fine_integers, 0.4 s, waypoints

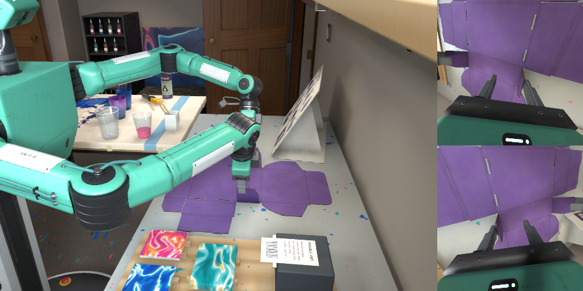R 691 26 78, 0 42 -91, 0 91 42, 60. L 691 249 80, 0 -42 -91, 0 91 -42, 60. Base. Camera 748 -879 598, -12 90 -41, 99 13 -2
69089,2551,7800,63,-30656,-6758,5992,69099,24866,8001,-12,-30650,6700,5981,0,0,0

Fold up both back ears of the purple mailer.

69080,6813,6009,103,-30902,-5792,5974,69051,20683,6166,-40,-30886,5787,5963,-6,5,0
